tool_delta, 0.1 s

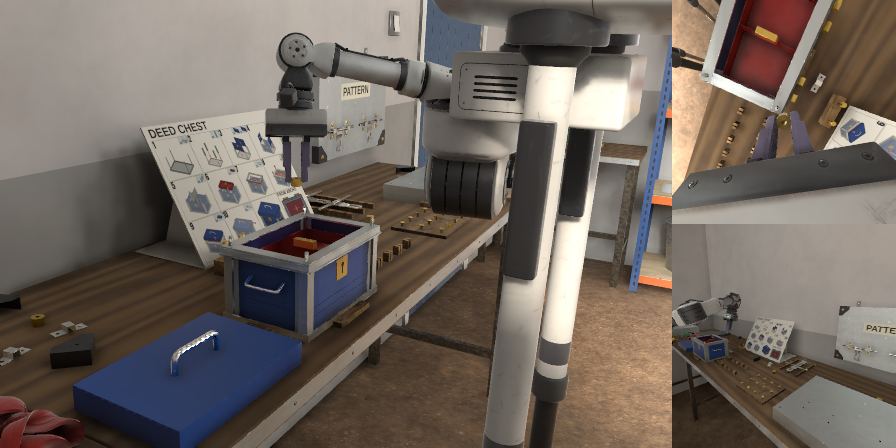R -68 249 1158, 3 97 -24, -99 -1 -14, 19. Base. Camera 445, 1 28 96, 100 -2 0

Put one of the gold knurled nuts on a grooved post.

R509485508502501495481 B500500500
